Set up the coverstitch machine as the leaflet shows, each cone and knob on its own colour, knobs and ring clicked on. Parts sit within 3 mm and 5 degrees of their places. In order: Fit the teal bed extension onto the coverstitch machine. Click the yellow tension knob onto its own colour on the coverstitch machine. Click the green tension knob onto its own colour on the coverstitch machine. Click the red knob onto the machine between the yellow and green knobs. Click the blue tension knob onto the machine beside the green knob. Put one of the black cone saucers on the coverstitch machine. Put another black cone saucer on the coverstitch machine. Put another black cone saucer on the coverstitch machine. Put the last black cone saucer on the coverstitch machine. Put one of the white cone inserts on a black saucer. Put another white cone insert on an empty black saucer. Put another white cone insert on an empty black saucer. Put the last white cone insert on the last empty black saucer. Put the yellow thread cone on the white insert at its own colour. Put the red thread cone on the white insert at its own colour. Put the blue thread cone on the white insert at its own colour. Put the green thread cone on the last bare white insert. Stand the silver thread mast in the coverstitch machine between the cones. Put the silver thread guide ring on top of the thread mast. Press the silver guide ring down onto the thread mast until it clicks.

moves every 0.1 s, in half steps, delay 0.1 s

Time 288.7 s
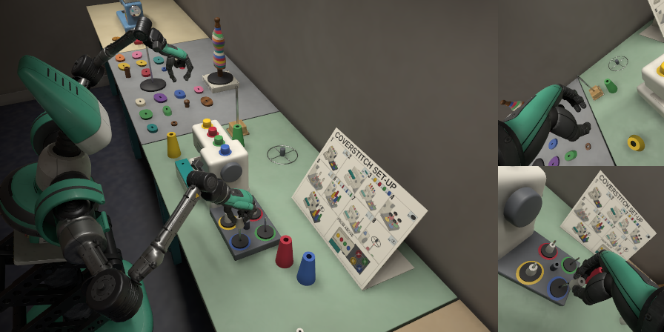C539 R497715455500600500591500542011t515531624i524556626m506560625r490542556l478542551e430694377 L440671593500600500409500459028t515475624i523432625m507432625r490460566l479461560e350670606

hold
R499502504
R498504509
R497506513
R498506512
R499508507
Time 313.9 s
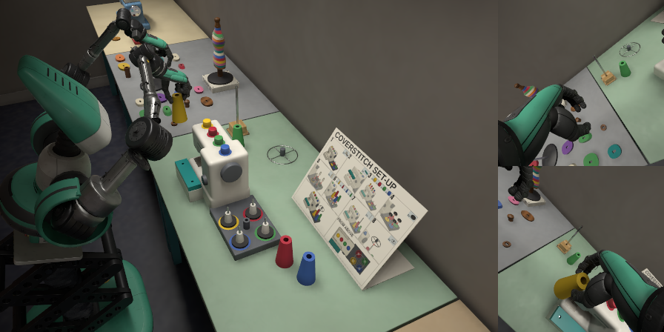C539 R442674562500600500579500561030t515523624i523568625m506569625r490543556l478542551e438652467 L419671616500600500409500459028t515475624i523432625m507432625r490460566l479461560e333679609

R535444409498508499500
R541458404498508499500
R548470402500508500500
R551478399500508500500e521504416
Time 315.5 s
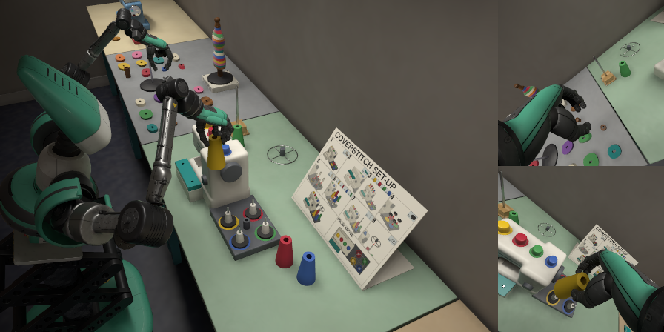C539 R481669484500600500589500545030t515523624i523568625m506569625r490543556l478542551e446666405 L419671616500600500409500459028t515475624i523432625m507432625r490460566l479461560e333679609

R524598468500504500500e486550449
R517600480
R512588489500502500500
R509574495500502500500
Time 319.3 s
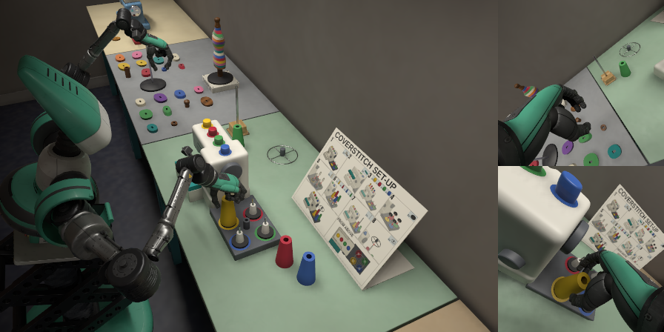C539 R487720478500600500591500542049t514515625i524578626m506579625r490540560l478540555e440688386 L419670616500600500409500459028t515475624i523432625m507432625r490460566l479461560e333679609

Rr500500502l500501503
Rr500500502l501500502
R500498500r500500502l500500501
R500496500r500500502
R500490500
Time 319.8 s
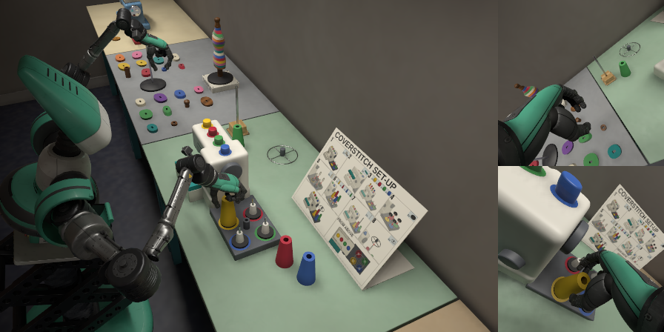C539 R487720478500600500591500542050t514514625i524579626m506579625r490540564l479539559e440688386 L419670616500600500409500459028t515475624i523432625m507432625r490460566l479461560e333679609

R500478500r500500501
R500464500
R501448498
R508442496
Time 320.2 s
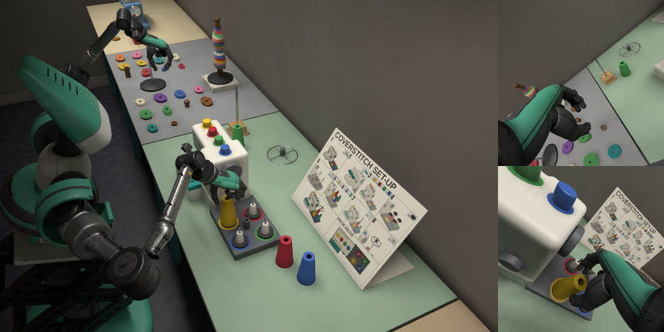C539 R487716478500600500591500542050t514514625i524579626m506579625r490540566l478539560e440687387 L419670616500600500409500459028t515475624i523432625m507432625r490460566l479461560e333679609

R530450489
R551470480
R562496476
R559516479
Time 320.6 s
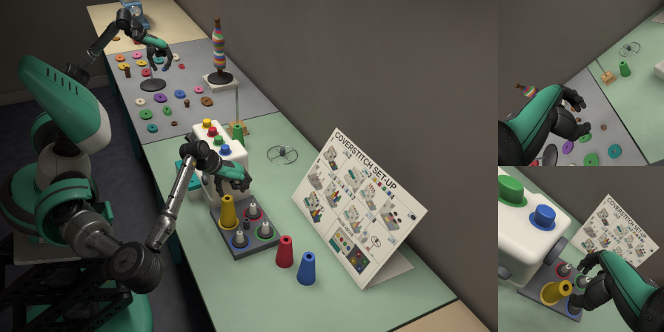C539 R491707476500600500591500542050t514514625i524579626m506579625r490540566l478539560e442684389 L419670616500600500409500459028t515475624i523432625m507432625r490460566l479461560e333679609

R552522481
R541518485
R523510491
hold
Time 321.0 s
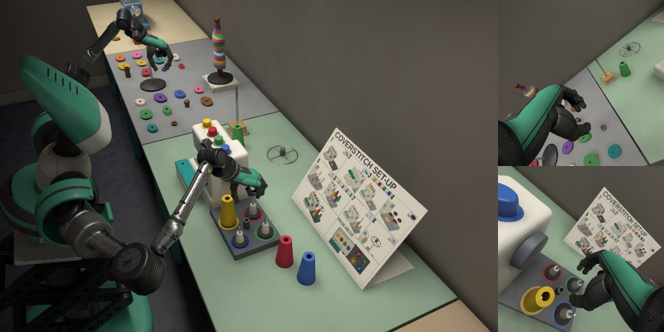C539 R503710472500600500591500542050t514514625i524579626m506579625r490540566l478539560e442686389 L419670616500600500409500459028t515475624i523432625m507432625r490460566l479461560e333679609

hold
hold
B501498500
B504490500
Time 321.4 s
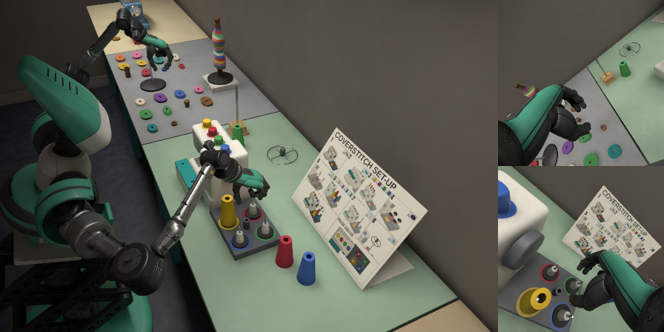C539 R504710472500600500591500542050t514514625i524579626m506579625r490540566l478539560e442686389 L419670616500600500409500459028t515475624i523432625m507432625r490460566l479461560e333679609

B508475500
L504498495 B513460500
B517449500
B519444500
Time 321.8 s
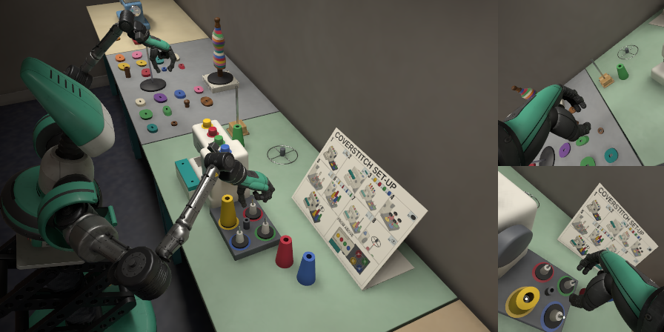C539 R508709468501600500591500542050t514514625i524579626m506579625r490540566l478539560e449686383 L422671613501600499409500459028t515475624i523432625m507432625r490460566l479461560e339679602

B519444500
B517451500
B513462500
B508477500
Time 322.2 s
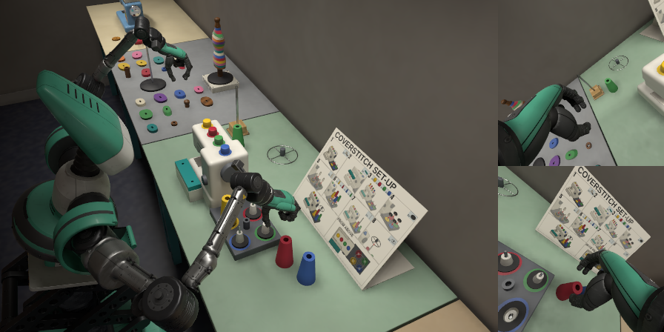C539 R527710447500600501591500542050t514514625i524579626m506579625r490540566l478539560e465686366 L441670592500600500409500459028t515475624i523432625m507432625r490460566l479461560e355679585

hold
hold
hold
hold
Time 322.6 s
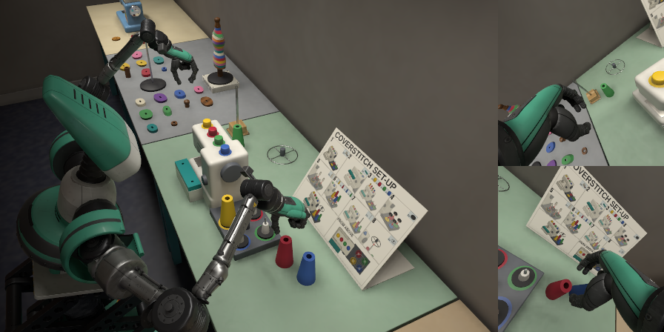C539 R531711443500600501591500542050t514514625i524579626m506579625r490540566l478539560e469686361 L446670587500600500409500459028t515475624i523432625m507432625r490460566l479461560e360679581

hold
hold
hold
hold
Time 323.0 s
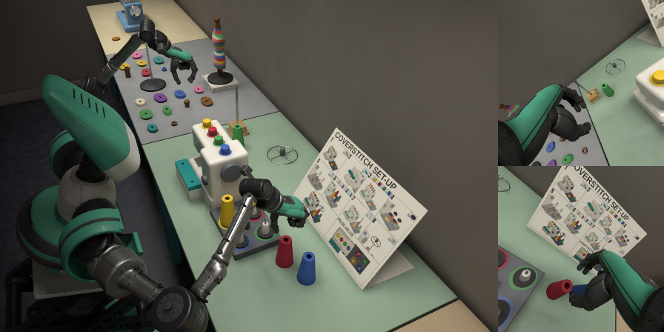C539 R531710443500600500591500542050t514514625i524579626m506579625r490540566l478539560e469686361 L445670588500600500409500459028t515475624i523432625m507432625r490460566l479461560e360679581

hold
hold
R501512498
R500524500
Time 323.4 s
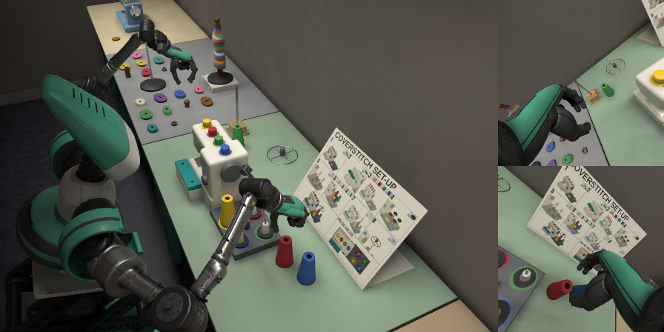C539 R531710443500600500591500542050t514514625i524579626m506579625r490540566l478539560e469686361 L445670588500600500409500459028t515475624i523432625m507432625r490460566l479461560e360679581

R500532500
R498526499
R500514497
hold
